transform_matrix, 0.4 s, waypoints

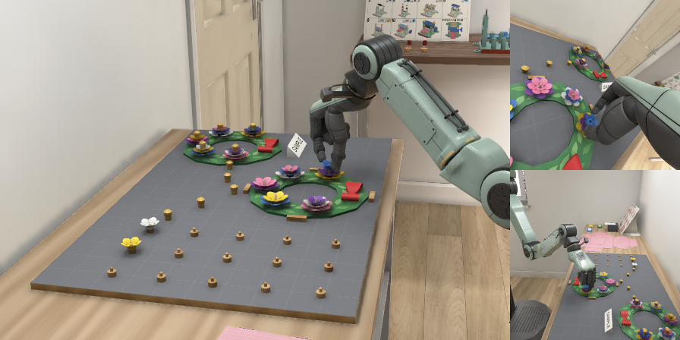R 577 -415 62, 2 -3 -100, 59 -81 3, 17, tips 19 30 149, 20 80 150, 8 53 87, -13 48 78. Camera 461 947 550, 18 -92 -35, -98 -18 -3
matrix: 0.806 0.592 0.021 0.577 0.592 -0.805 -0.028 -0.415 0.000 0.035 -0.999 0.062; gripper: 0.017; thumb: 0.019 0.030 0.149; index: 0.020 0.080 0.150; middle: 0.008 0.053 0.087; ring: -0.013 0.048 0.078

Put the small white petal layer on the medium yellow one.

matrix: 0.765 0.644 0.024 0.620 0.644 -0.765 -0.027 -0.374 0.001 0.036 -0.999 0.083; gripper: 0.030; thumb: 0.019 0.023 0.149; index: 0.019 0.090 0.150; middle: 0.008 0.053 0.089; ring: -0.013 0.048 0.079
